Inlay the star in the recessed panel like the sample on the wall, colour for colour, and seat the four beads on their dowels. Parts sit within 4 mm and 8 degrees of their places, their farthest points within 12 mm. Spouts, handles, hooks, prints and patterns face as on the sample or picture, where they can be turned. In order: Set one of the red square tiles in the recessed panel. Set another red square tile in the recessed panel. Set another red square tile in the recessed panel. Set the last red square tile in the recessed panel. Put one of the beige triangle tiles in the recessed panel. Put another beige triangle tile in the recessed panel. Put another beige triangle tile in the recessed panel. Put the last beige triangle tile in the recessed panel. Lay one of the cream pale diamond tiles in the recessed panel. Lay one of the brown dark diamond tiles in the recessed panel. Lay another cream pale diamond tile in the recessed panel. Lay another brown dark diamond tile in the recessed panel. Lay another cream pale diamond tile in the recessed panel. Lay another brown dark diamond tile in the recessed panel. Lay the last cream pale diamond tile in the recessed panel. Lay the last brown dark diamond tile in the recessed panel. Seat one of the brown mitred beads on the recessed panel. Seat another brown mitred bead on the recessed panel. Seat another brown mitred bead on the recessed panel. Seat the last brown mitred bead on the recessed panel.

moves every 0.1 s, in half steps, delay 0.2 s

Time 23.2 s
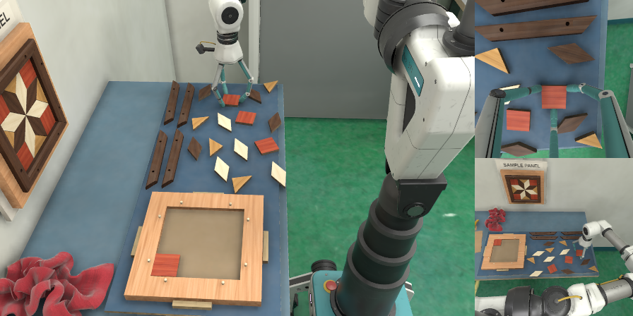C544 R491694518500600500562500579057t500465699i530518700m471517699e572599548

R500454489
R496444473
R489446444499500502500i490492498e479490498
R481454411501498503500e455488494
R474468385e433486489
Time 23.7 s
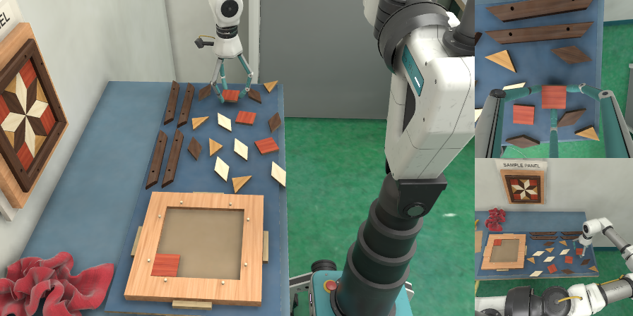C544 R490687515499600500562500579057t500465699i530518700m471517699e571598548

R470478371500496504500e415488480
R469488364500498504500e410488478
R470494362500498504500
R470498362500498504500
R468498361500496504500
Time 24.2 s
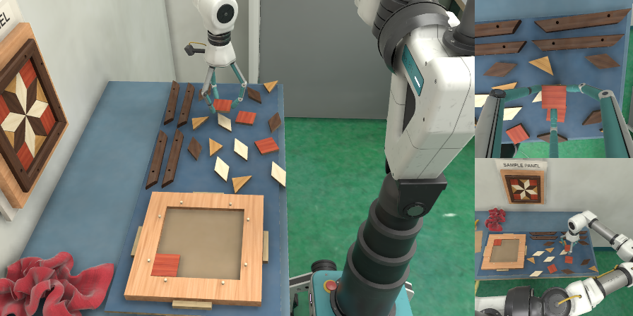C544 R484683490497600501560501580057t500465699i530518700m471517699e554596544

R470498362
R470496360498498506500
R470498360498498506500e395496434
R470498362498498506500
R470498362500496504500i491491497
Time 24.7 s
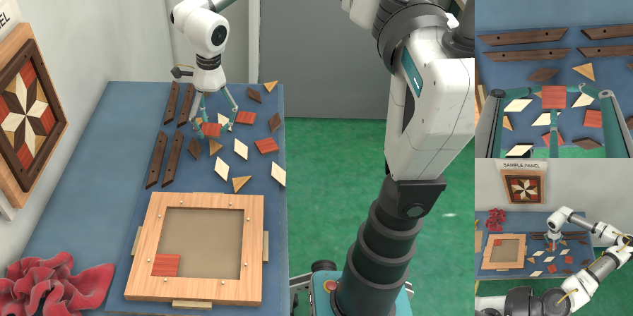C544 R477683463494600501559503581057t500465699i530518700m471517699e532595533

R470498362500496504500
R470498362500496504500
R470498362500498506500e411500402
R470498362500498506500e418498396
R470500362e424500391
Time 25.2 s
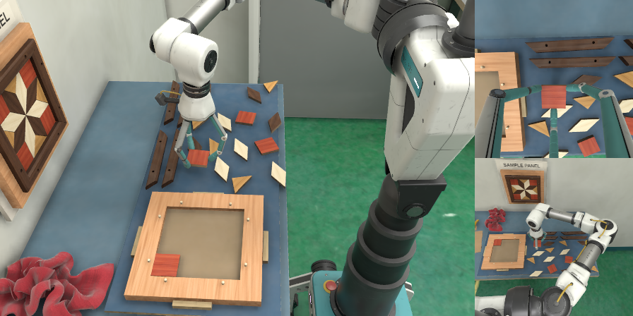C544 R470683435491600501557504582057t500464699i531517699m471517699e511595515

R470500362499498504500
R471506364499496504500
R474510379500496506500i490493498
R479516404
R488514436
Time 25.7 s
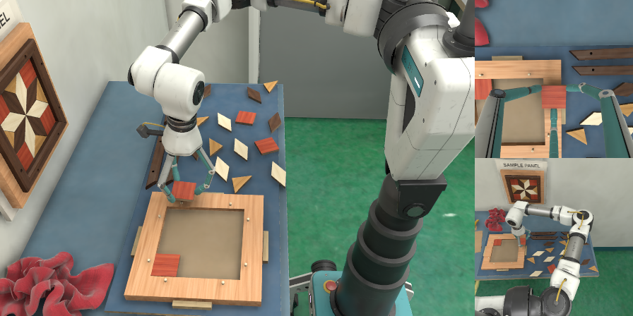C544 R463684408489599501555506583057t500464699i531517699m471517699e496595491

R496510466
R499504487
R501500496
hold
hold
